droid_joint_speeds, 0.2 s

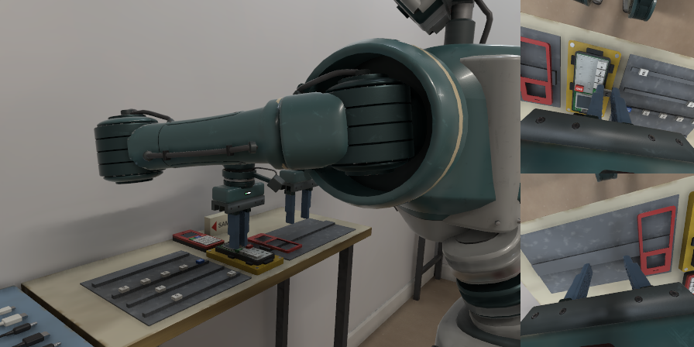R joints 83 49 -91 111 -97 86 -118, 424 -195 59, 0 0 -100, 0 100 0, 55. L joints 81 23 -90 102 82 -88 80, 411 39 54, -1 0 -100, 0 100 0, 14. Torso joints 343. Base. Camera -150 642 341, 63 -76 -17, -76 -65 2

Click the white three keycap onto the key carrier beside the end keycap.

[0.00, 0.00, 0.00, 0.00, 0.00, 0.00, 0.00, 0.50, -0.02, -0.51, -0.02, -0.35, -0.02, 0.00, 0.17, 0.91, -0.001, 0.000, 0.000, 0.00]
